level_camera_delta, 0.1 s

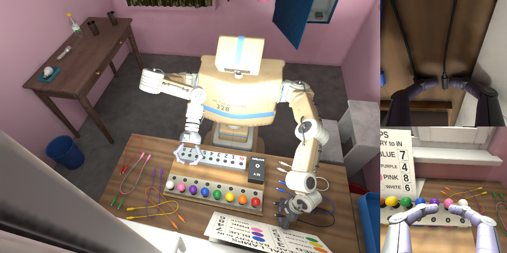R -102 860 444, -20 54 -82, -97 0 23, 17, tips 0 -17 130, 0 16 130. L 283 1047 277, -20 98 4, -16 1 -99, 17, tips 0 17 130, 0 -17 131. Base. Camera 1048, -8 80 60, 99 10 0

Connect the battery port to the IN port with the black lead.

R500500500t500500500i500500500 L500501501500500500501t500500500i500500500 B500500500
